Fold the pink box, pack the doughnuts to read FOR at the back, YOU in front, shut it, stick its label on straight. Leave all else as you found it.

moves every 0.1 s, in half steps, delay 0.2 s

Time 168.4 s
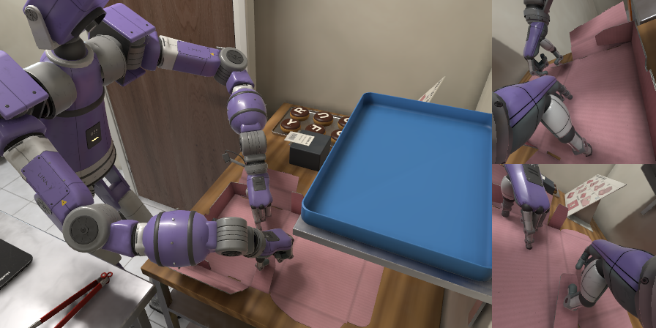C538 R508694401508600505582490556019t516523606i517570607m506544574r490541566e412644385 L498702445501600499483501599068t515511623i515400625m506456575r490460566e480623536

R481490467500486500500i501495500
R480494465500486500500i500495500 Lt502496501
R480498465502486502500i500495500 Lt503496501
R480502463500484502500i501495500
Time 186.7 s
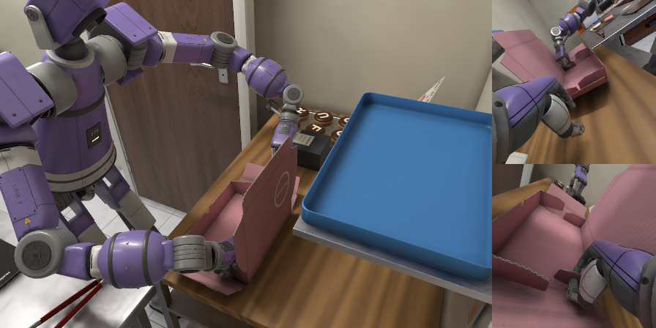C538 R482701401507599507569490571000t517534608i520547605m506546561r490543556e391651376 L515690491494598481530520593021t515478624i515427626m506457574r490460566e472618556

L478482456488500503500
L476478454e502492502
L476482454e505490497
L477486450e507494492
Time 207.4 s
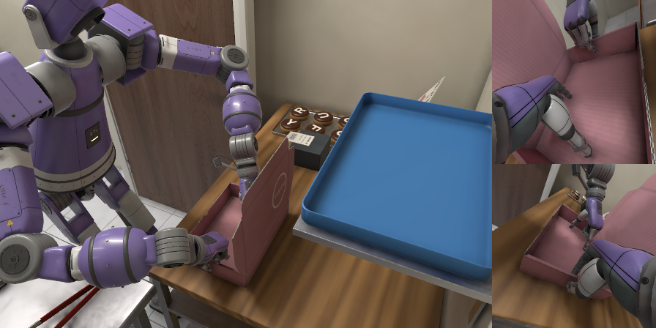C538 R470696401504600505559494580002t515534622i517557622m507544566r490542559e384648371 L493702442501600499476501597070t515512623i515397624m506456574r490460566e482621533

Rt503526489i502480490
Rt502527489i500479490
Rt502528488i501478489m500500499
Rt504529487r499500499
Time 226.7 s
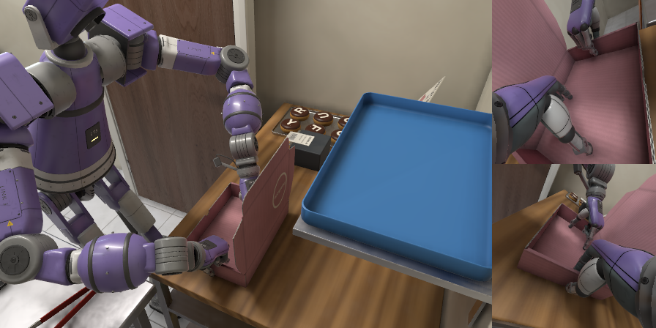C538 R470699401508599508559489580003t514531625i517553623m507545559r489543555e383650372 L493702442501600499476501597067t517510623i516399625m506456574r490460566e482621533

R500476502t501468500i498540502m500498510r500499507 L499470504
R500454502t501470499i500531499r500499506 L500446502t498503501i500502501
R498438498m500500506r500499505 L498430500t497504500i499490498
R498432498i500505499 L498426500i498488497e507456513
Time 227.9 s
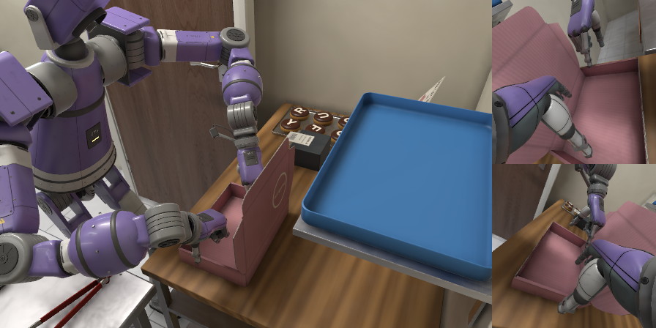C538 R471677402506600508558490581058t515497625i515597625m506543574r490540566e385643366 L493677443500600500476500597072t515513623i516394624m506456574r490460566e483608538

hold
R498504500
hold
L498502500
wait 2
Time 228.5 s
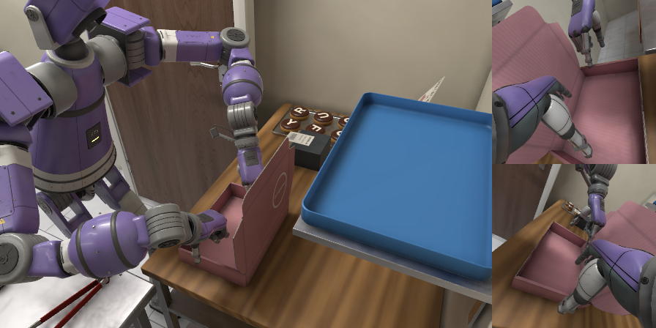C538 R470677402506600508558490581058t515497625i515597625m506543574r490540566e384643367 L493678443500600500476500597072t515513623i516394624m506456574r490460566e483608538

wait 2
Li502500500m500499511
Li505500500m499489532
Li507500500m499459546
Li506499500m501446537
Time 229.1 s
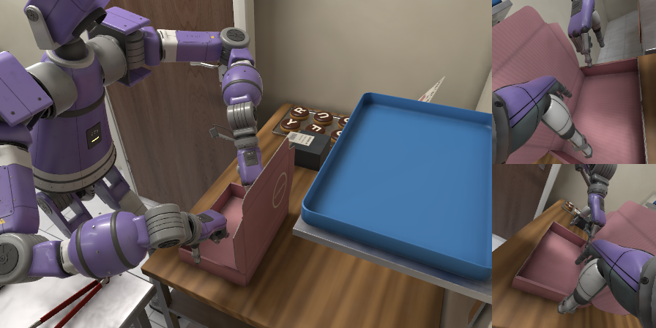C538 R470677402506600508558490581058t515497625i515597625m506543574r490540566e384643367 L493678443500600500476500597075t515513623i519395624m505451599r490460566e483609538

Lm501452516
Lm501474502
hold
hold
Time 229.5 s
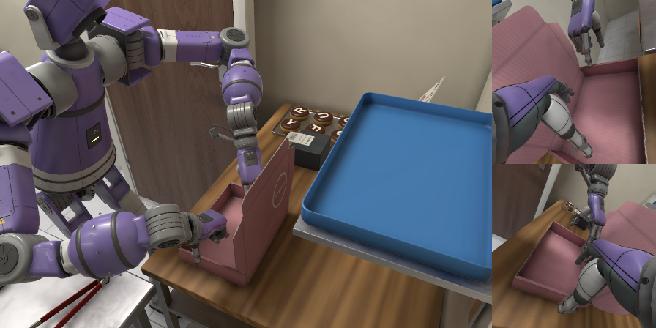C538 R470677402506600508558490581058t515497625i515597625m506543574r490540566e384643367 L493678443500600500476500597096t515513623i524394624m506397626r490460566e483609538

R500480500497500503500 L520494547500478500500t500495502i500510502m500504500
R500458500491502506500 L539488596500454500500
R495446497490504508500 L548484625500444500500t500495501i500507501m500505500
R488452490490510508500 L547486623500444500500t500495500m500504500e448480591
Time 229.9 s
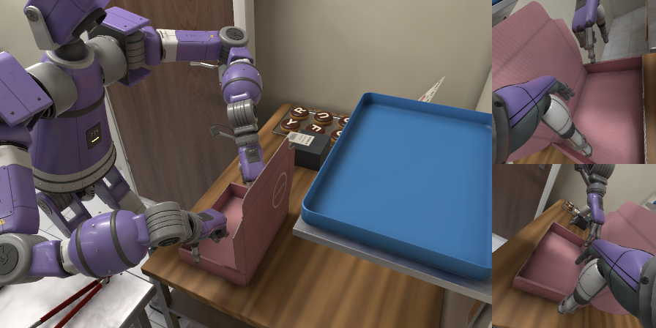C538 R470672401503600504559495580058t515497625i515597625m506543574r490540566e386641366 L498676455500600500456500590092t515508624i524403626m506398626r490460566e480608547

R477470470493524506500 L548486617500444500500t500498500i500499500m501500500e449478577
R466484456498538502500 L552486616500444500500t500490502i500505501m500505500r500500499e449480566
R456496448500546502500 L556490619500442502500t500499500i500500499m500502500r500499500e451484558
R456498448500548500500 L561492612500444500500t500493501i500502500m500503500e460488541
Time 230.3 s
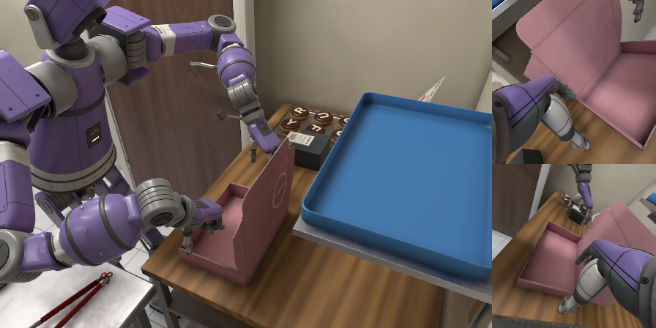C538 R466666396500600500571500570058t515497625i515597625m506543574r490540566e381637362 L508673477500600500428500569085t515503625i524404626m506401626r490460566e469604564

R455502444500550500500 L571494611502442500500t500485500i499506501m500507500r500500497e468488532
R458502446500548500500 L574498607502444500500t500503499i500498500m500500499r500501500
R458502446500546500500 L577500602502444500500m500498500
R455502444500548500500 L578502604502444500500r500500502
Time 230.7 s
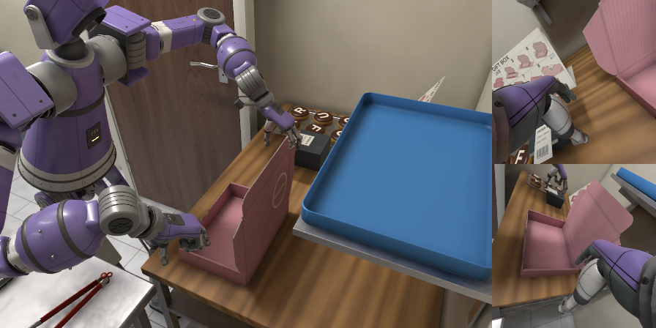C538 R455666383500600500593500537058t515497625i515597625m506543574r490540566e365633358 L523672503500600500405500530075t515496625i523406626m506406625r490460565e461601571

R455500444500548500500 L578500604500444500500
R456500446500548502500 L578500604500442500500
R458500446500548502500 L579500602502442500500
R458500448500544500500 L576500594502446500500
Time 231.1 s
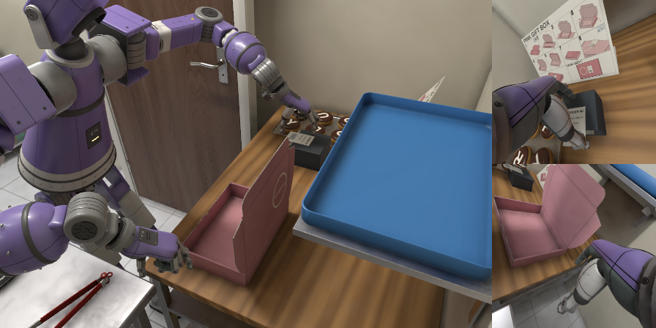C538 R446666372500600500600500504058t515497625i515597625m506543574r490540566e350625356 L540672525499600499401499489085t515503624i524403625m506403625r490460566e461602572

R474500467500528500500 L548500559502466500500
L517500523
hold
hold
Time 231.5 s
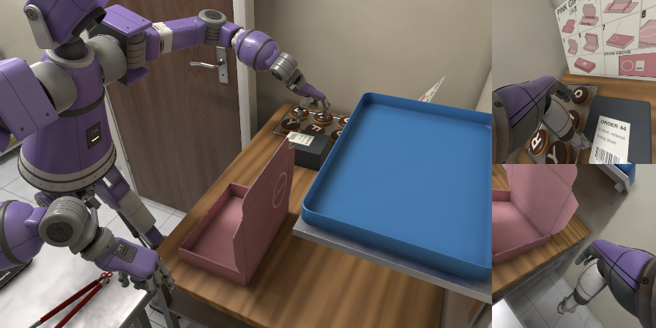C538 R442666366500600501599500487058t515497625i515597625m506543574r490540566e344619355 L548672535499600500405499469085t515503624i524403625m506403625r490460566e464603569

hold
hold
L502500498
hold
L502498500
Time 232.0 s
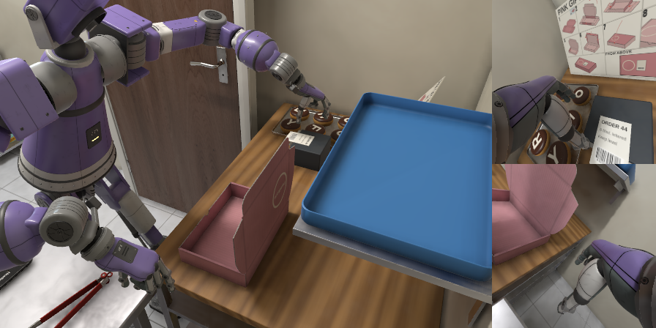C538 R442666367500600500599500487058t515497625i515597625m506543574r490540566e344619355 L548672535500600500405500469085t515503624i524403625m506403625r490460566e464603569

hold
hold
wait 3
Le495514503
Le493524504
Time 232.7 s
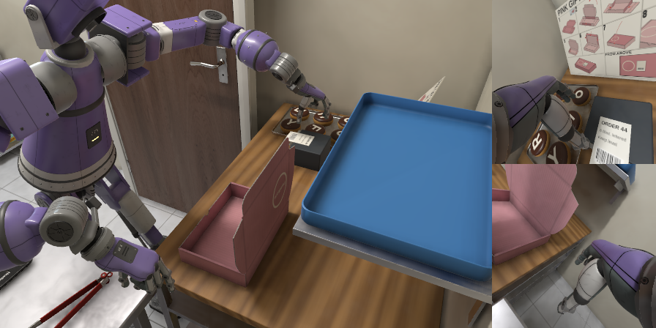C538 R442666367500600500599500487058t515497625i515597625m506543574r490540566e344619355 L548672535500600500405500469085t515503624i524403625m506403625r490460566e464603569

R498500500 L498502500500500500500e491526504
Le494524501
Le496524499
Le494528499
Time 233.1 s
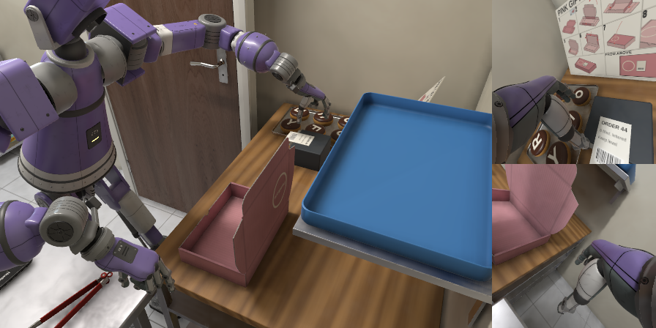C538 R441666367500600500599500487058t515497625i515597625m506543574r490540566e344619355 L548672535500600500405500469085t515503624i524403625m506403625r490460566e463608569

Le493530497
Le491534498
L502498500e492540493
Le492544491
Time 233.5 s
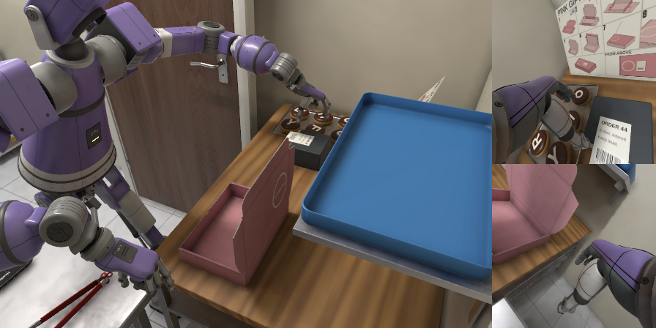C538 R441666367500600500599500487058t515497625i515597625m506543574r490540566e344619355 L548672535500600500405500469085t515503624i524403625m506403625r490460566e461614569

Le490548490
Le488554484
Le489560478
Le490564472
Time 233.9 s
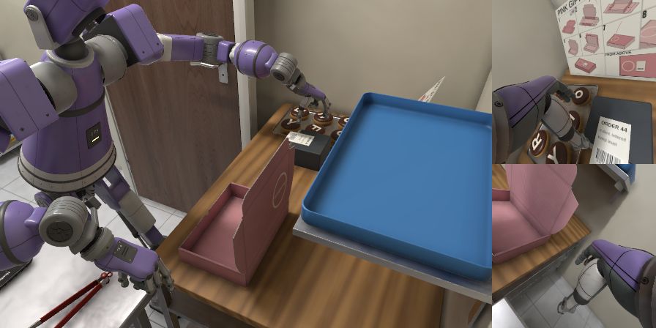C538 R441666367500600500599500487058t515497625i515597625m506543574r490540566e344619355 L548672535500600500405500469085t515503624i524403625m506403625r490460566e460624566

Le490568463
Le490568455
Le493564448
Le494562442
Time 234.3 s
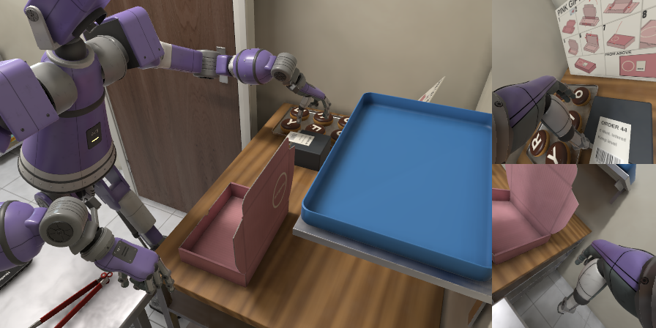C538 R441666367500600500599500487058t515497625i515597625m506543574r490540566e344619355 L548672535500600500405500469085t515503624i524403625m506403625r490460566e457637559

Le496558435
Le499550429
Le502544424
Le503536428
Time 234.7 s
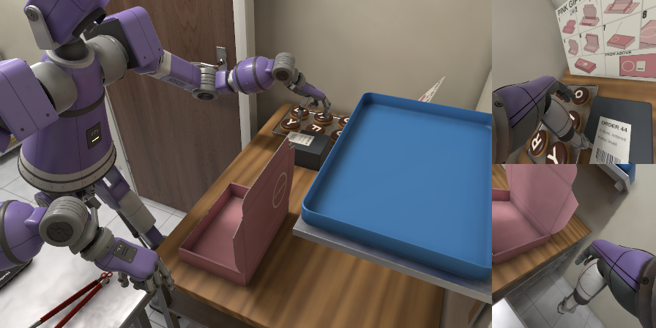C538 R441666367500600500599500487058t515497625i515597625m506543574r490540566e344619355 L548672535500600500405500469085t515503624i524403625m506403625r490460566e457649546

hold
hold
hold
hold
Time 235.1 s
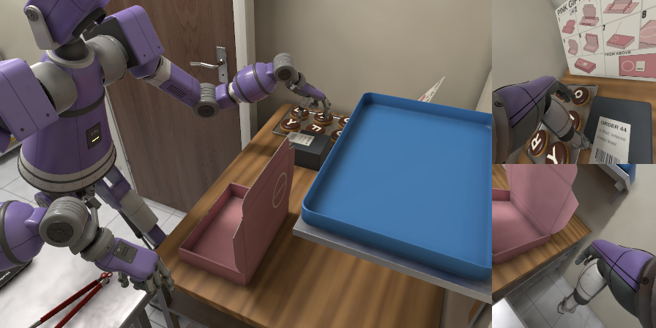C538 R441666366500600500599500487058t515497625i515597625m506543574r490540566e344619355 L548672535500600500405500469085t515503624i524403625m506403625r490460566e457654537

L500500500
B500502497
B499506485
B499514467
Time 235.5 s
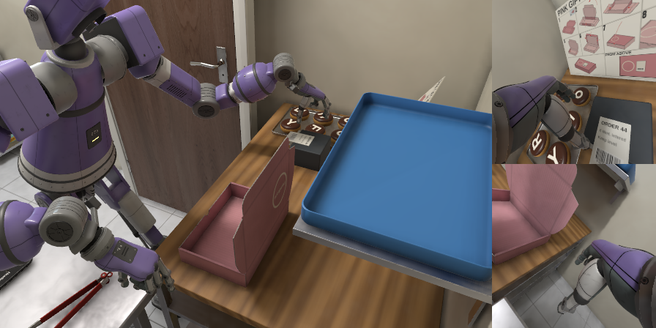C538 R441666366500600500599500487058t515497625i515597625m506543574r490540566e343619356 L549672534500600500405500470085t515503624i524403625m506403625r490460566e457654537

B499521450
B499526439
B498528433
B498528432
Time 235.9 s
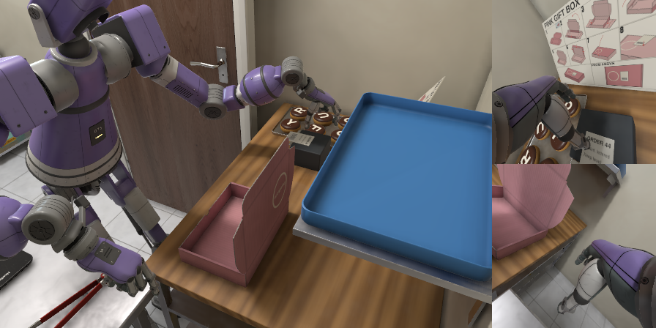C538 R430666366500600500597500474058t515497625i515597625m506543574r490540566e332619368 L558672519500600500402500482085t515503624i524403625m506403625r490460566e468654533

B499526439
B499522449
B499515464
B499506483
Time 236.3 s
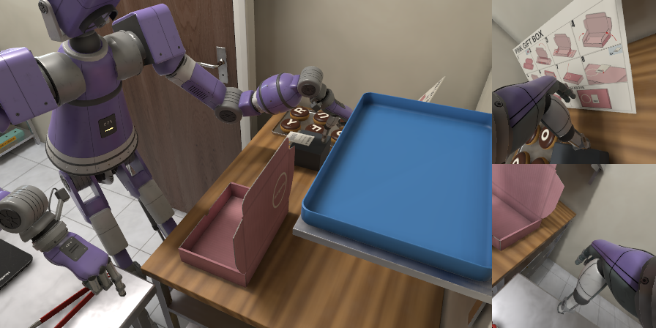C538 R413666369500600500590500456058t515497625i515597625m506543574r490540566e318619387 L568672494500600500400500501085t515503624i524403625m506403625r490460566e481654526

hold
R498502497
hold
hold
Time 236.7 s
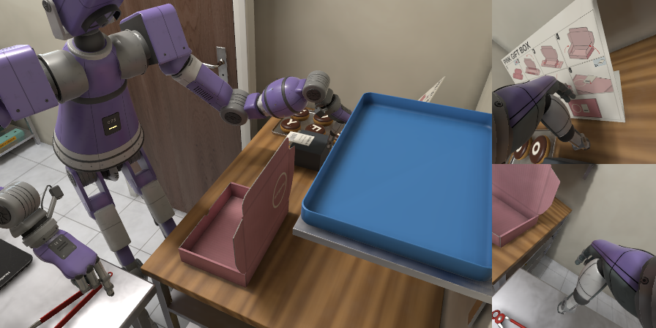C538 R411666368500600500589500455058t515497625i515597625m506543574r490540566e316619391 L568672491500600500400500503085t515503624i524403625m506403625r490460566e483654524

hold
hold
L487504555
L476508609
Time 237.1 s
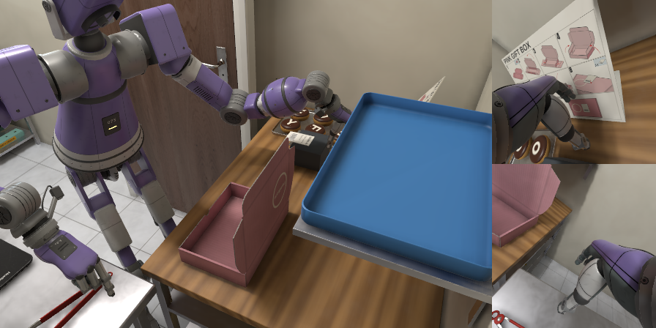C538 R412666369500600500589500455058t515497625i515597625m506543574r490540566e316619391 L568672492500600500400500503085t515503624i524403625m506403625r490460566e483654524

L469508637
L469506639500498500500
L469508637
L469510637
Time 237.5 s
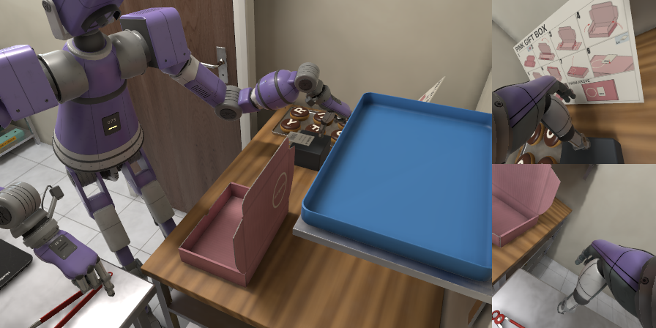C538 R412666369500600500589500455058t515497625i515597625m506543574r490540566e316619391 L562674520500600500400500502085t515503624i524403625m506403625r490460566e475657540

L471512636
L472518630500498500500
L476540606
L482556574
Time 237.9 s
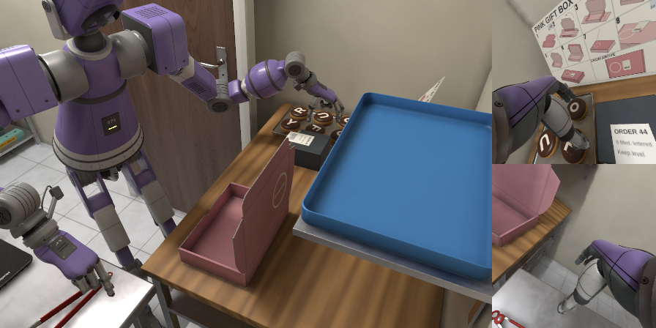C538 R412666369500600500589500455058t515497625i515597625m506543574r490540566e316619391 L556677547500600499400500501085t515503624i524403625m506403625r490460566e465657553

L489544540
L497516514
hold
hold
